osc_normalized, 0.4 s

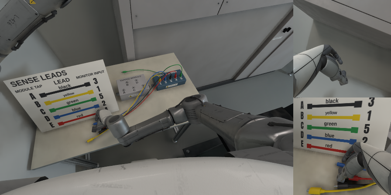R 412 238 5, -10 56 -82, 99 17 0, 13, tips 16 30 122, 18 72 124, 7 47 80, -11 43 71. L 704 250 549, 51 50 -70, -85 18 -49, 13, tips 16 -30 122, 18 -71 124, 6 -47 80, -11 -44 71. Base. Head -7 58. Camera 124 -6 696, 52 -6 -85, -12 -99 0

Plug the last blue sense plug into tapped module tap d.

[0.002, 0.003, -0.008, 0.000, 0.000, 0.000, 0.84, 0.000, 0.026, -0.004, 0.007, -0.027, -0.001, 0.000, 0.000, 0.000, 0.000, 0.000, 0.000, 0.000, 0.000, 0.000, 0.000, 0.000, 0.000, 0.74, 0.000, 0.000, 0.000, 0.000, 0.000, 0.000, 0.000, 0.000, 0.000, 0.000, 0.000, 0.000, 0.000, 0.000, 0.000, 0.000, 0.000]
